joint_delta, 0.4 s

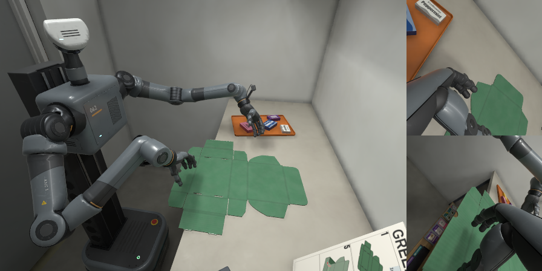R joints 15 41 -28 135 57 -74 -34, 456 -64 900, 29 3 -95, 6 100 5, 78, tips 17 0 124, 28 94 125, 6 95 125, -17 95 121. L joints 45 45 -20 71 84 -67 81, 737 230 976, 9 -95 -30, -64 -29 71, 69, tips 17 -5 124, 28 -90 125, 6 -90 125, -17 -91 121. Torso joints 622. Base. Camera 678 -671 1483, -18 83 -53, 98 20 -3

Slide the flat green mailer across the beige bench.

R476491470478494531428501t500499500i500501500m500499500r500500500 L503435526423508583619503t500503499i500499500m500500500r500500500 B500500500
